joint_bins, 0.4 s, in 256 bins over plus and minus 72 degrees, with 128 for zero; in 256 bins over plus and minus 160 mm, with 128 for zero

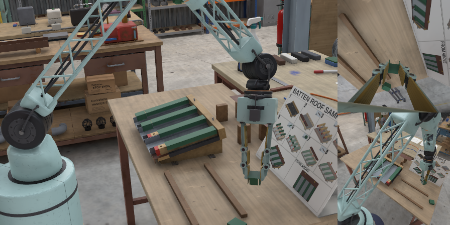R joints 60 38 104 -26 47 -51, 299 -690 78, -32 -8 -95, 16 -99 3, 36. Torso joints 34. Base. Camera -902 -1069 816, 80 46 -38, 47 -88 -6

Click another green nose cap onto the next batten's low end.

121 120 139 137 129 147 39 128 128 128 128
